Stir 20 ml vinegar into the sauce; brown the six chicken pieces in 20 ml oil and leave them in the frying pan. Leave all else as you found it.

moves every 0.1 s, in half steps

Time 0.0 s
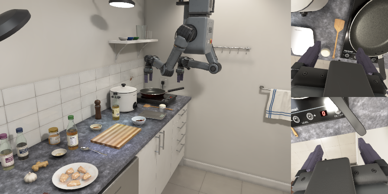C516 R592622821500600500543500591094e661577764 L511616786500600500543500590094e547575708

hold
B496501500
B487504500
B475507500
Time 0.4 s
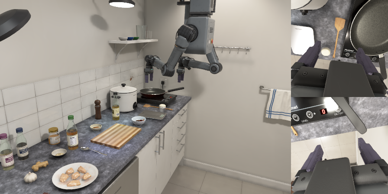C516 R594621820500600500543500591094e663577762 L512616785500600500543500591094e549575707

B463510500
B454513500
B447516500
B442517500
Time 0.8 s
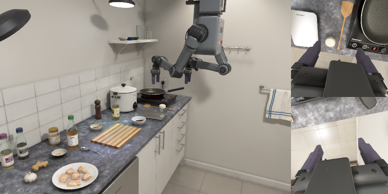C516 R612622804500600500543500590094e678577749 L530616769500600500543500590094e564575694

B440517500
B442516500
B446515500
B453514500
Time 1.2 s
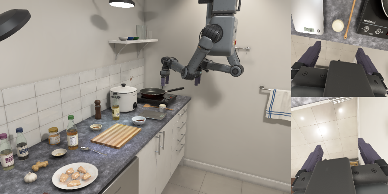C516 R632622787500600500543500590094e698577731 L550616752500600500543500590094e584575676

B463511500
B473508500
B485504500
hold
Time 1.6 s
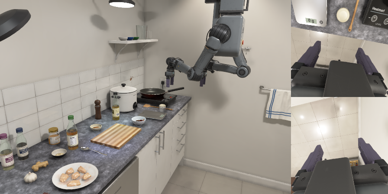C516 R640622780500600500543500590094e708577722 L558616745500600500543500590094e594575667

hold
hold
hold
hold
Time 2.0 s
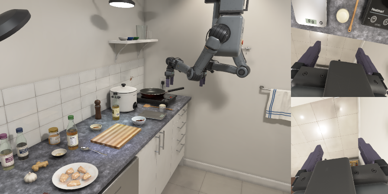C516 R639622780500600500543500590094e708577723 L558616745500600500543500591094e594575667

hold
R486498497501500503500 L488498473502496505500
R471496495503500506500 L475496442501492510500
R452494491504500509500 L465496416502490513500
